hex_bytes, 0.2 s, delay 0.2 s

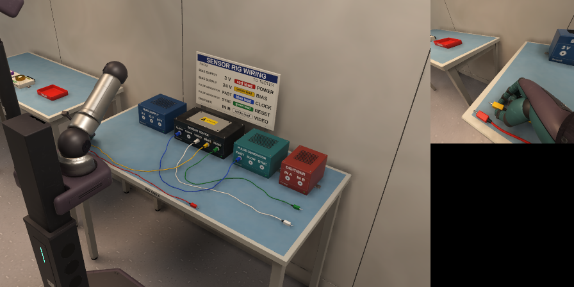R -666 1062 1726, -52 81 26, 44 0 90, 3, tips 15 33 124, 16 60 126, 6 44 74, -10 41 66, -21 39 59. Base. Camera 1077, 2 53 85, 100 -3 0

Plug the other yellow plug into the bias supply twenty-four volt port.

84380E7937F97FE80DFFF80581F7F58047E57F88008027EB8008007F380C8007EE800800800
